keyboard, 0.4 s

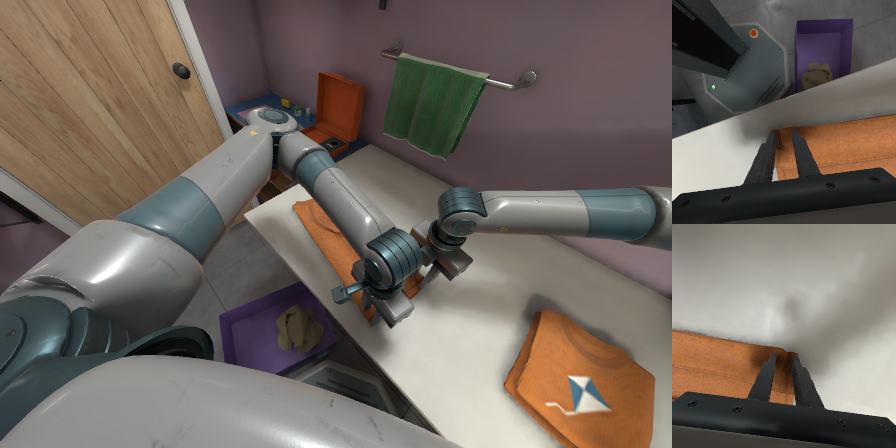R 222 553 272, 0 100 0, 53 0 -85, 27. L 84 553 180, 0 100 0, -52 0 85, 28. Base. Head 18 50. Camera 569, 0 77 64, 100 0 0

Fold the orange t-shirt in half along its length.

R> a3 r1 w4 x9 L> a2 w3 x9
